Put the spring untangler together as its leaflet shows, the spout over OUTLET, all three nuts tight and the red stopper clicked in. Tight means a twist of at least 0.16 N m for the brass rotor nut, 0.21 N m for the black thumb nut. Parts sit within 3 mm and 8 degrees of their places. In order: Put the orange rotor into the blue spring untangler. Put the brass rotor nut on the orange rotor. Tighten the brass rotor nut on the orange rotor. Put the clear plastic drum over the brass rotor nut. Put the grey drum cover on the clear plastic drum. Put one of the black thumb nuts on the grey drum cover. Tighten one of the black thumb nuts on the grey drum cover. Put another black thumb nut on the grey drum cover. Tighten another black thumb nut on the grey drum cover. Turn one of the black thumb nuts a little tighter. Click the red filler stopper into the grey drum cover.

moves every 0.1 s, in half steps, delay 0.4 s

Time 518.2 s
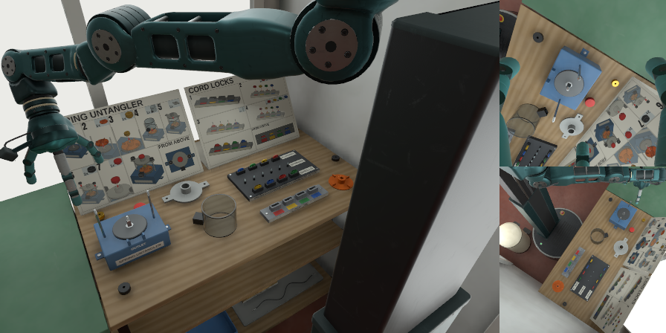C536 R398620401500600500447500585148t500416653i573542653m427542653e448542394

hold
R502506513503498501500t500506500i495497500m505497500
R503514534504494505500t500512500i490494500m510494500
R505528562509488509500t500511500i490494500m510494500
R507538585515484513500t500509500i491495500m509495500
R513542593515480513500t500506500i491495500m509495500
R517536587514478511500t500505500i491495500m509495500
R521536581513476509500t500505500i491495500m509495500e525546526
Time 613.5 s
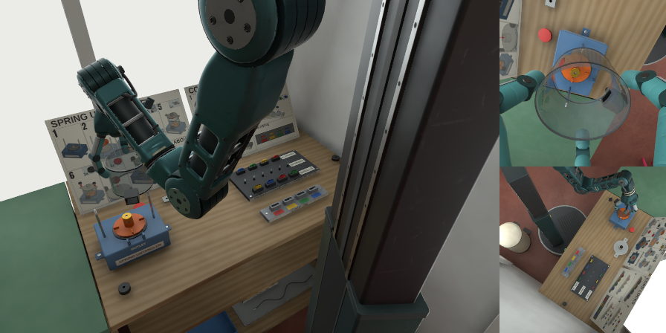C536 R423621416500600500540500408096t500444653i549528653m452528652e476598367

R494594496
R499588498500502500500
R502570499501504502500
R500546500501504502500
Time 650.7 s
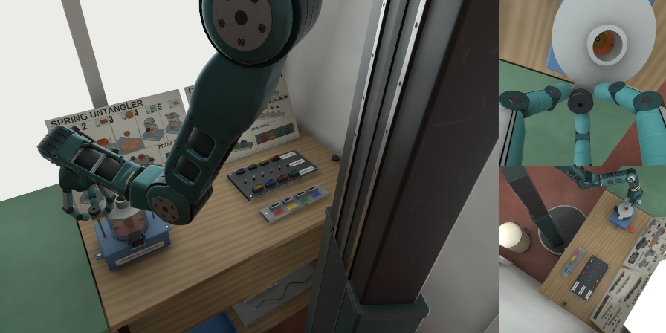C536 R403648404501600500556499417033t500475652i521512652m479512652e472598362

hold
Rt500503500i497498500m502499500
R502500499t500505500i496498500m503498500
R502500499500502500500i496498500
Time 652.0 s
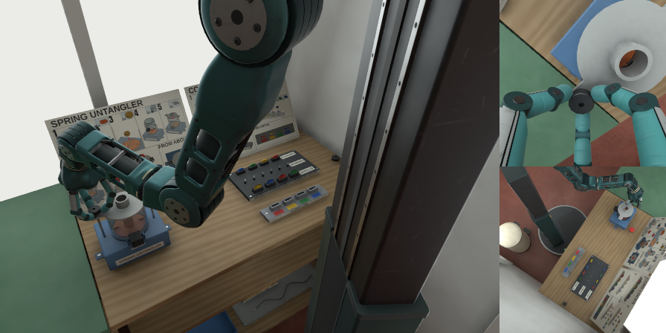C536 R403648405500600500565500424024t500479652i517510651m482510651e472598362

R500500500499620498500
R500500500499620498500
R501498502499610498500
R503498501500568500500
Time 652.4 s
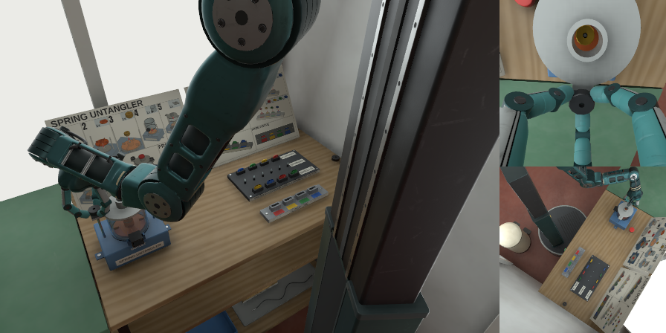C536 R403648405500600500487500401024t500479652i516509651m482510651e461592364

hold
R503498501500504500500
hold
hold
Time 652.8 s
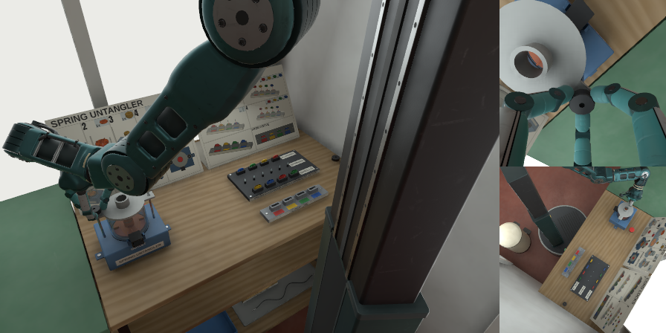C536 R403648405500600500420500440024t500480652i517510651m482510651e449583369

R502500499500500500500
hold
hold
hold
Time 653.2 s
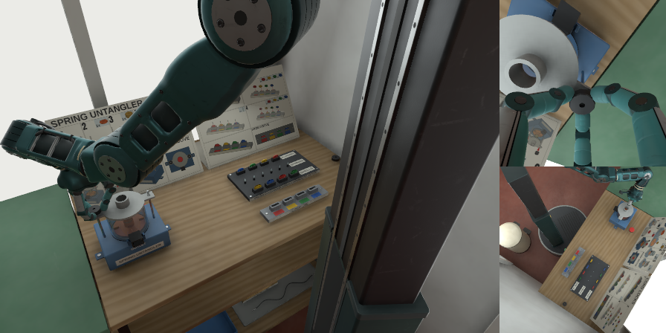C536 R403648405500600500417500444024t500480652i517510651m482510652e449582370

R503498501500496500500t500512495i487492493m514491493
R503498501498492501500t500504498i495497498m505496498
R503500501498484501500t500499500i501500500m499500500
R503500501500470500500t500499500
R502500499501434502500t500498500i501501500m499501500
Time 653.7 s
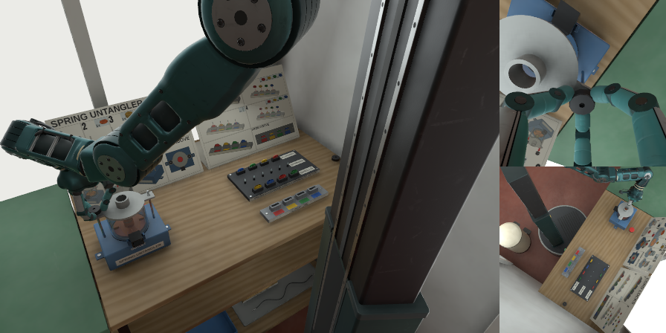C536 R403648405501600500417501444024t500480652i517510652m482510652e448582370

R500500500499400503500t500498500i501501500m499501500
R500500500500382500500t500498500
R500500500502378499500
R500500500501378502500
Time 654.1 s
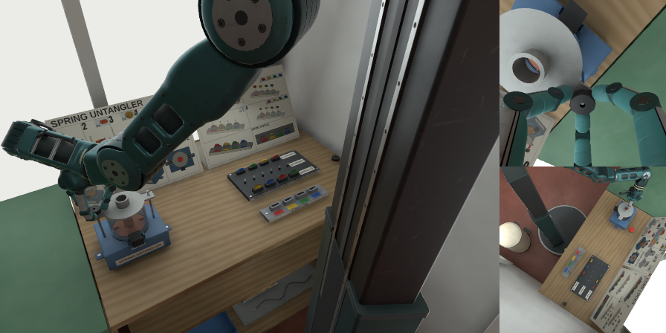C536 R403648405500600500433500426028t500478652i519511652m480512652e452586367

R500498500501380502500t500499500i502501500
R500498500501382502500
R501498502501390502500
R499498503500426504500
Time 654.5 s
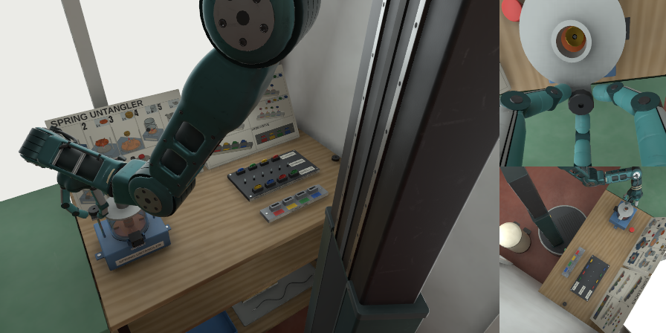C536 R403648405501600499513499401031t500476652i520511652m479512652e466595363

hold
Rm499500500
R500502500500500500500i501500500
hold
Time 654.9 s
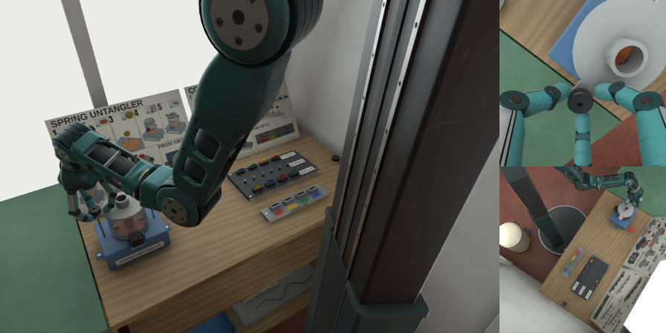C536 R403648405500600500576500435033t500475652i521512652m479512652e474599362

hold
hold
Rt500499500
Rm499500500
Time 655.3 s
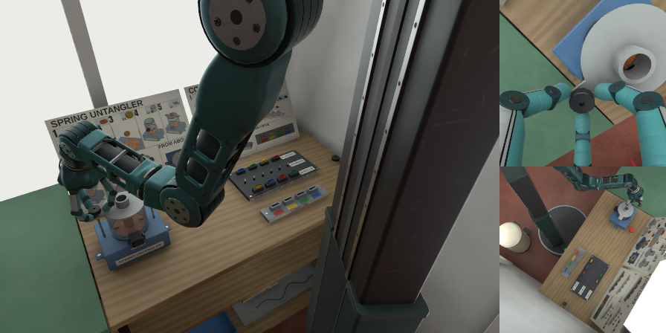C536 R403648405500600500577500437034t500475652i522513652m478512652e474599362

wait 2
Rt500505500i496498500m504498500
R500500500500502500500
Rt500505500i496498500m504498500
R499500498500504500500t500500499i496498500m504498500
R499500498500512500500t500501500i499500500m501500500
R500500500500526500500t500507497i493496496m507496496
R500500500499562498500t500513495i486492493m513492493
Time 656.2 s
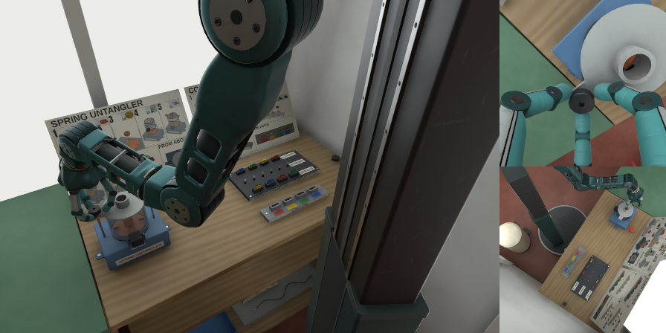C536 R403648405500600500577500436028t500477653i519511652m481511652e474599362

R499500498499598498500
R499500498500616500500t500513495i487492493m514492493
R499498498502620499500t500514494i485491492m515491492
R500498500502622499500t500515494i484490491m517490491
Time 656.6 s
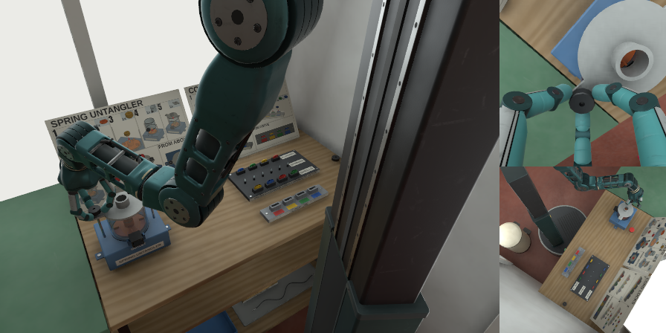C536 R403648405500600500567500426026t500478652i518510652m482510652e472598362

R500498500500620500500t500515493i483490490m518489490
R500498500500620500500
R500498500499612498500
R500498500499572498500
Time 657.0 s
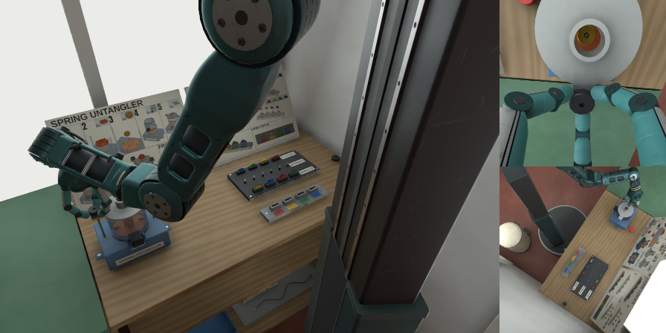C536 R403648405500600500490500400024t500479652i517510652m482510652e461592364

R501498502500528500500
hold
R502498499500500500500
Rt500511495i487492493m514492493
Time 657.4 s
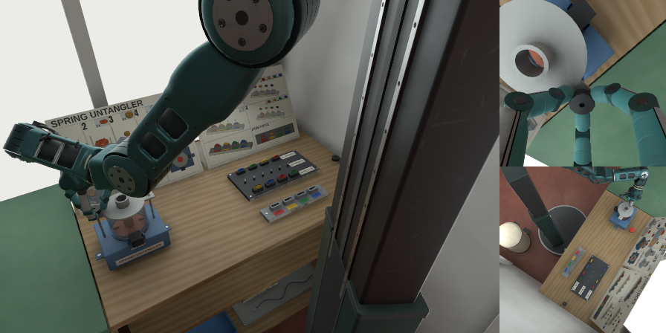C536 R403648405500600500421500439024t500479652i517510652m482510652e449583369

Rt500504499i496497498m505497498
R500498500500496500500t500499500i501500500m499500500
R502498499500486500500t500499500i501501500
R502498499500470500500t500498500i501501500m499501500
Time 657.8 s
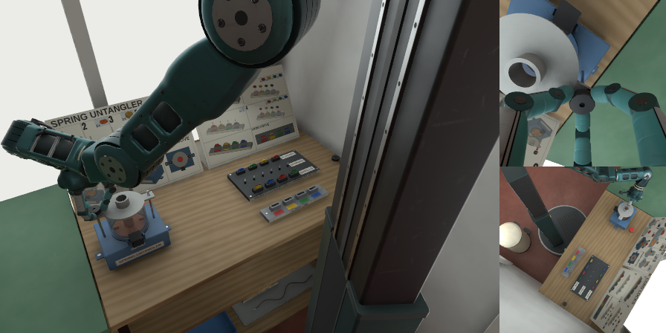C536 R403648405500600500418500443024t500479652i517510652m482510652e449582370

R500500500500436500500t500498500i502501500m499501500
R500502500500402500500
R502500499500384500500
R502498499500382500500m499501500
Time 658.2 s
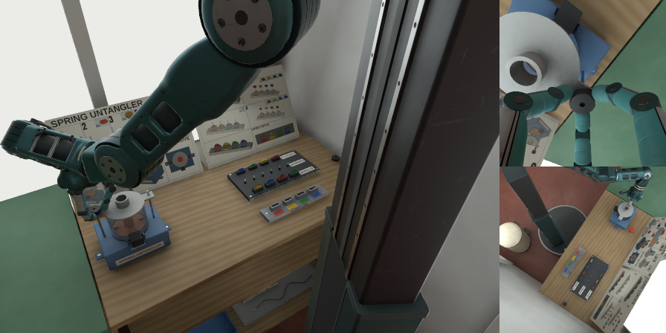C536 R403648405500600500422500438028t500478652i519511652m480511652e450584369

R502500499501382502500t500499500i501501500
R503502501501380502500m499501500
R501500502501382502500
R499500503501390502500i501501500
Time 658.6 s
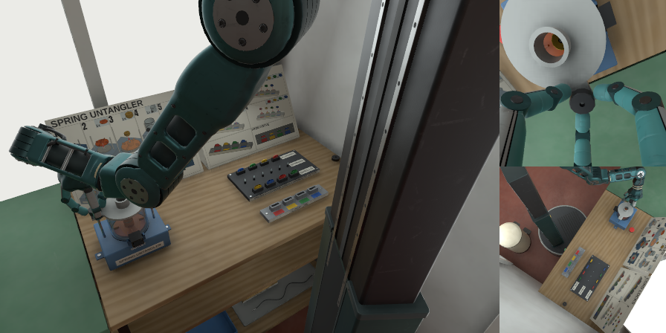C536 R403648405501600500480500402031t500476653i520512652m480512652e462593363

R498500501501428502500
R500500500501472502500
hold
Rm499500500
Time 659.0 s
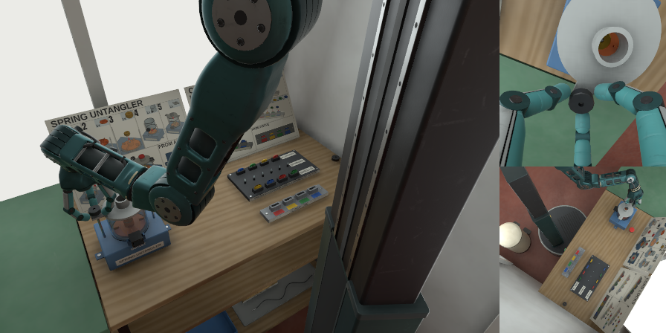C536 R403648405500600500561500421033t500475653i521512652m479512653e473598362

Rt500502500i499499500m502499500
Rt500505500i496498500m504497500
Rt500505500
R500500500499502498500t500505500i496498500m505497500
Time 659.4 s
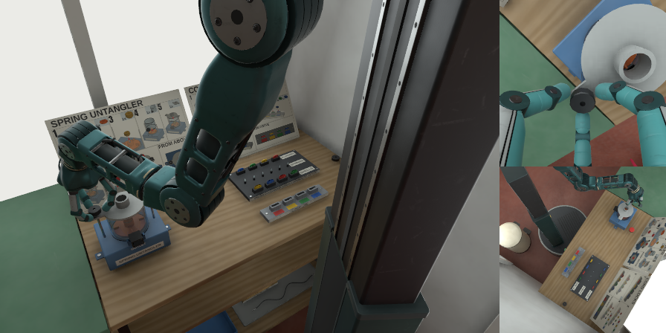C536 R403648405500600501577501436034t500475653i522513652m478512653e474599362

R500500500499504498500t500500499i496498501m501500500
R502502499500510500500t500504498i496498498m505497497
R502502499500522500500t500510496i489494495m512493494
R502502499500558500500t500516493i483490490m518489490
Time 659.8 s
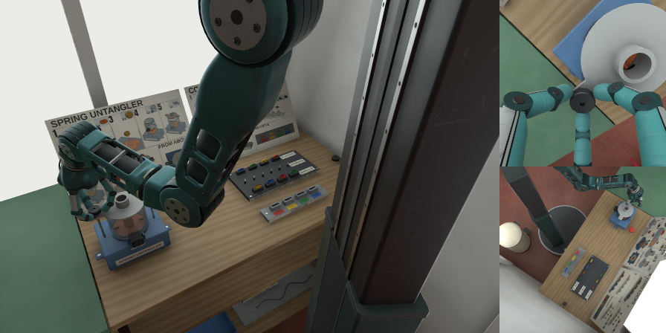C536 R403648405500600501577501436028t500478653i519511652m481511653e474599362

R500500500500596500500t500517493i483490490m519489490
R500500500500616500500
R500500500500620500500
R499500498500620500500
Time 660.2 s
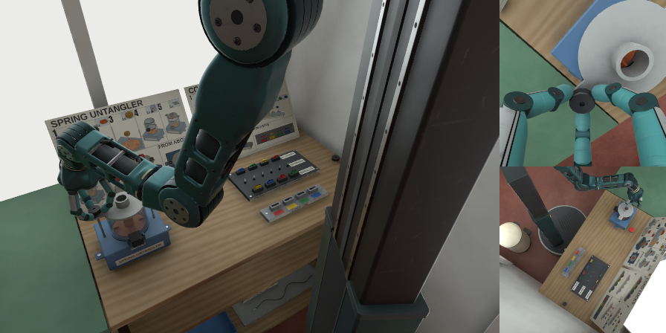C536 R403648405500600500568500426025t500479652i517510652m482510652e473598362

R499500498500622500500
R500500500499620498500
R500498500499616498500
R502498499499576498500
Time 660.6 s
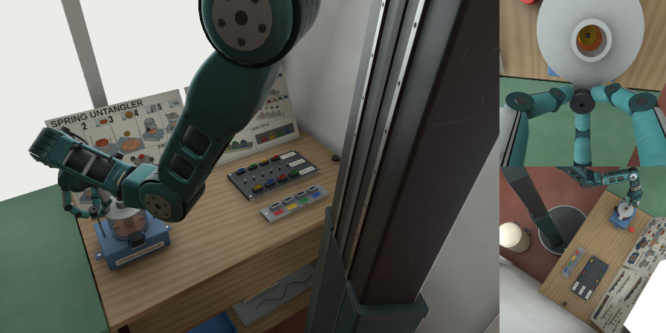C536 R403648405500600500492500400023t500480652i517510652m483510652e461593363

R502498499499532498500
hold
R502498499500500500500
Rt500512495i487492493m515491492
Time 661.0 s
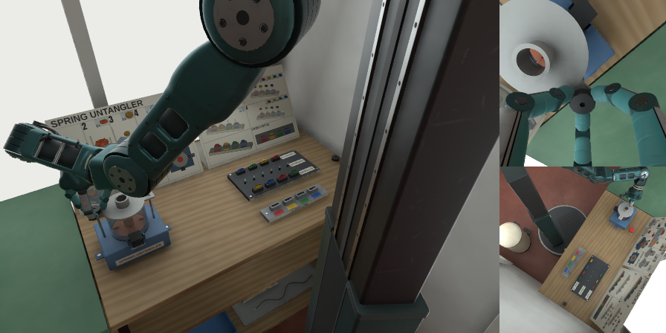C536 R403648405500600500421500439023t500480652i517510652m483510652e449583369

R502498499500498500500t500505498i495497497m506496497
R502500499500496500500t500499500i501500500m499500500
R502500499500488500500t500499500
R502500499500474500500t500498500i501501500m499501500
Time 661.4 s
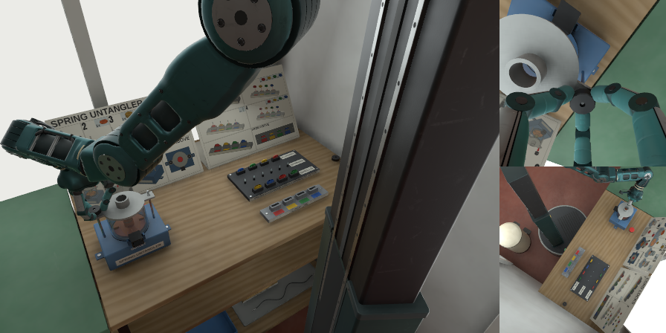C536 R403648405501600500417501444024t500480652i517510652m483510652e448582370

R500500500498438501500t500498500i502501500m499501500
R499500498498402501500t500498500m499501500
R499500498500384500500
R502500499501380502500
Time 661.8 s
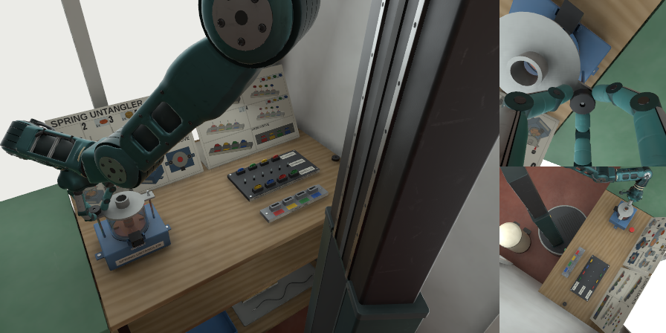C536 R403648405501600500423501437028t500478653i519511652m480511653e450583369

R503500501501380502500
R503500501501380502500
R500500500501382502500
R501500502501388502500
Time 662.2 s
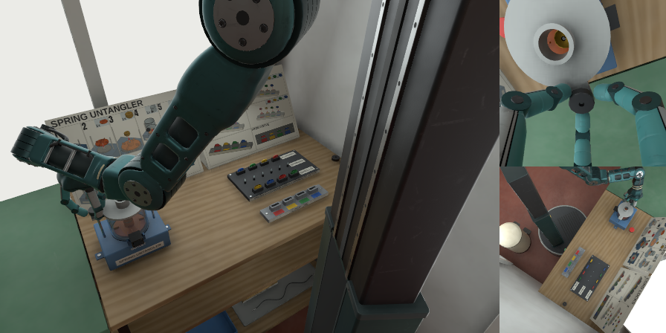C536 R403648404501600499489499401032t500476653i520512652m479512653e462593363

R499498503501424502500
R498498501501468502500
R500500500
Ri501500500
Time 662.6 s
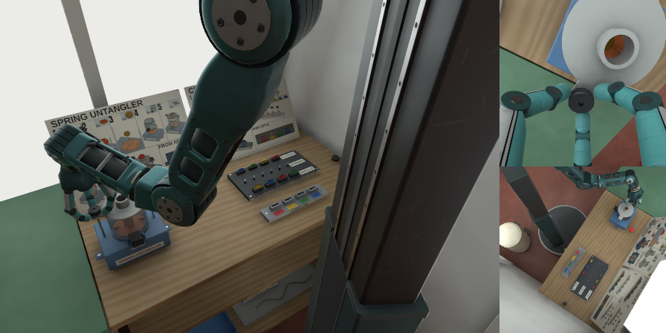C536 R403648405501600500567500426032t500476653i520512652m479512653e473598362

R500500500500500500500
R500500500m499500500
Rt500505500i497498501m505497500
Rt500506500
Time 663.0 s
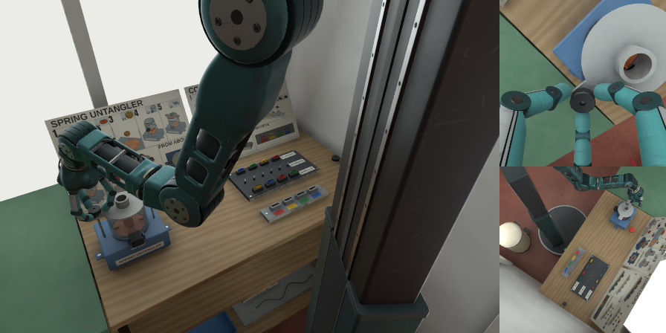C536 R403648405500600501577501436032t500476653i521512652m479512653e474599362

R502500499500502500500t500506500i496498500
Rt500502499i498499499m502499499
R502502499499506498500t500507497i492495496m509495496
R502502499499514498500t500513494i485491492m516491491
R502502499500536500500t500518492i480489489m521488488
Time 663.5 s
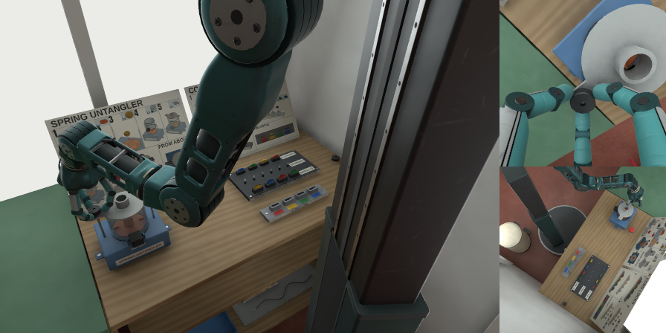C536 R403648405500600501577501436027t500479654i519511653m481511654e474599362

R502500499500574500500t500516493i483490491m518489490
R501500497500606500500t500517492i482489490m520488489
R501500497500620500500
R499500498500622500500
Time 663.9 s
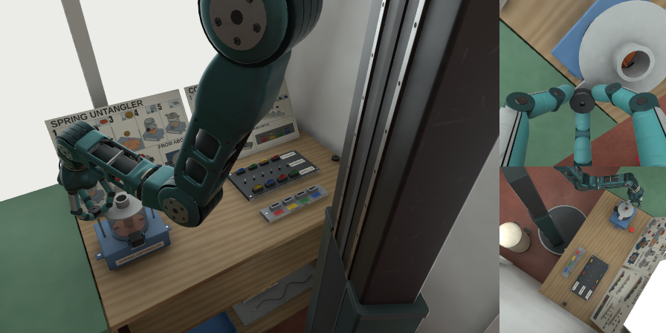C536 R403648405500600500568500427024t500479653i517510652m483510653e473599362

R500500500499622498500m519488489
R500500500499622498500
R499500498499620498500
R502498499501602497500
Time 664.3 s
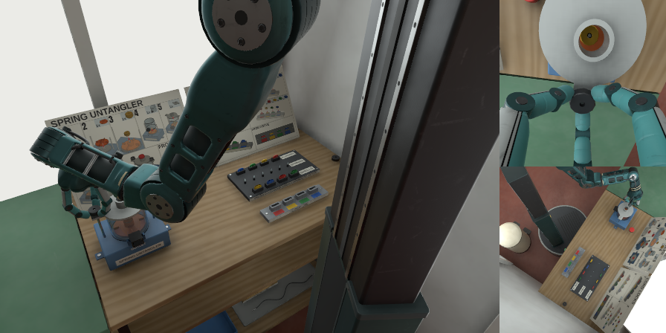C536 R403648405499600500495500400024t500480653i517510652m483510653e463594363

R502498499501558497500
Rt500515493i484490491m518489490
R502498499498502501500i483490491m519488490
Rt500514494i485491492m517489491
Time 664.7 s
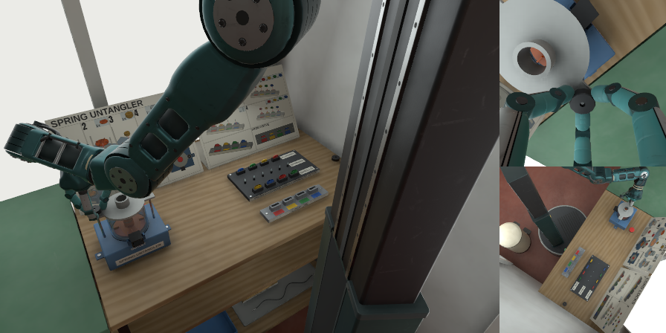C536 R403648405500600500423500437024t500480653i517510652m483510653e450584369

Rt500516493i483490491m519488489
Rt500510496i490494495m512493494
R502500499500498500500t500502499i498499499m502499499
R502500499500494500500t500499500i501500500m499500500
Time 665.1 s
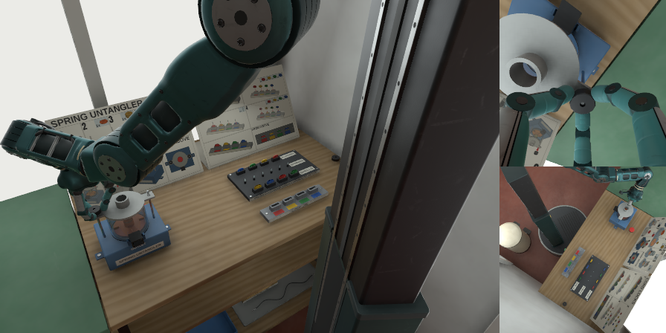C536 R403648405500600500417500444024t500480653i517510652m482510653e449582370

R502500499500484500500t500498500i501501500m499501500
R499500498500460500500t500498500i501501500m499501500
R497500499500424500500t500497500i502501500m499501500
R499500498501394502500i502501500m498501500
R502500499501382502500
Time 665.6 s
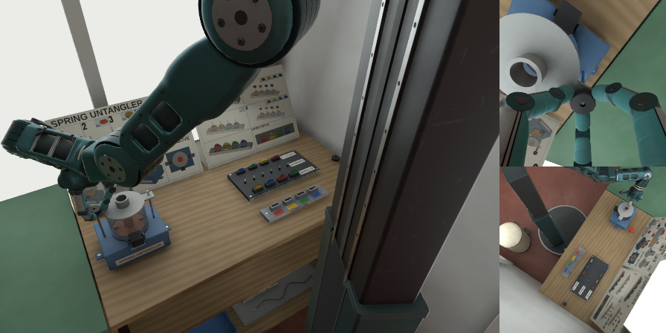C536 R403648405501600500419500441027t500479653i519511652m481511653e449583369

R503500501500380500500
R501498502500382500500
R501500502501382502500m500500499
R500500500501384502500
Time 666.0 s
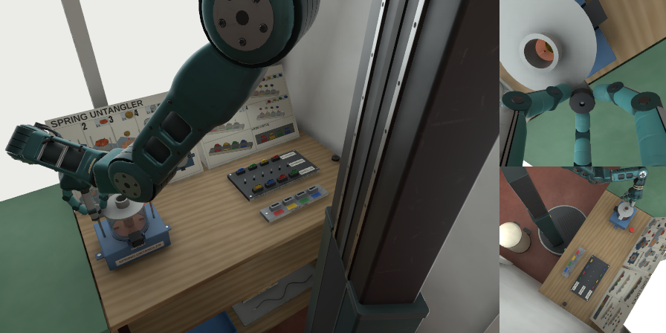C536 R403648404500600499466500406032t500476653i520512652m479512653e460592364

R500500500501400502500
R501500502501442502500
R501500502
hold
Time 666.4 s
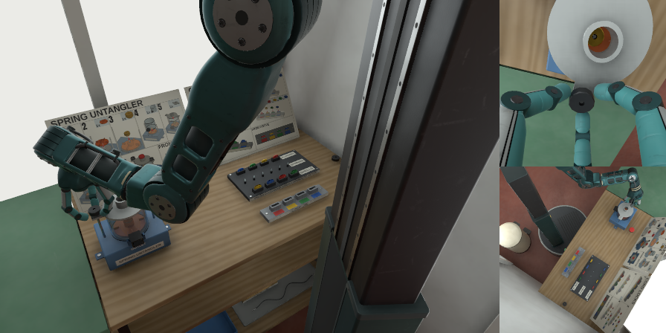C536 R403648405501600500549499413033t500475653i521512652m478512653e472598362

R500500500498500501500
hold
R500500500500500500500
Rt500505500i497498500m503498500
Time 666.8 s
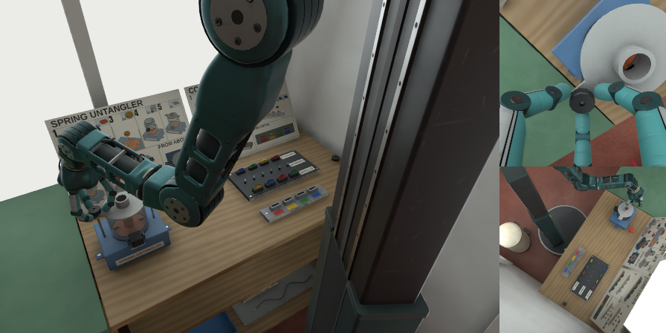C536 R403648405500600501577500436033t500475653i521512652m478512652e474599363

Rt500506500i496498500m504498500
R502500499500502500500t500506500i496498500m504498500
Rt500501499i499500500m504497500
R502502499500506500500t500506498i495497498m505497498
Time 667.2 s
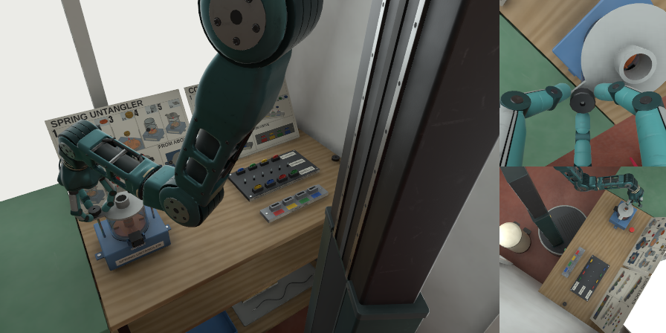C536 R403648405500600500577500436033t500475653i521512652m478512652e474599363

R502502499500514500500t500512495i488493494m512493494
R502502499500532500500t500514494i486492492m513492492
R501502497499570498500i486492493m513492493
R501500497499602498500t500515493i485491492m515491492
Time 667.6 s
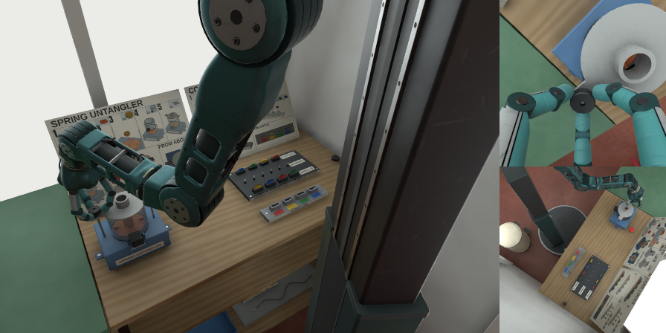C536 R403648405500600500576500435027t500478653i519511653m481511653e474599362

R501500497500618500500t500516492i483490491m517490491
R501500497500622500500t500517492i482489490m518489490
R499500498500624500500
R499500498501620497500
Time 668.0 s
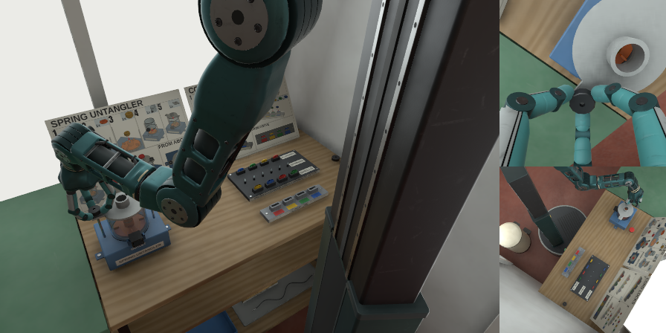C536 R403648405500600500548500412024t500480653i517510652m482510652e470597362

R499500498499620498500
R500498500499608498500
R500498500499564498500
hold
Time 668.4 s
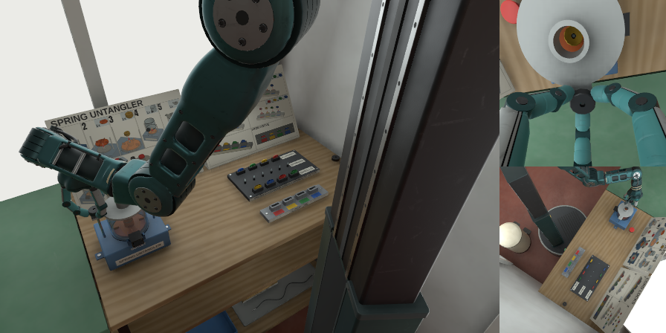C536 R403648405499600500464500407023t500480653i517510652m483510652e457589365

Rt500515494i485490492m516490492
Rt500512495i488492494m512492494
Rt500508497i492495496m508495496
Rt500502499i498499499m502499499
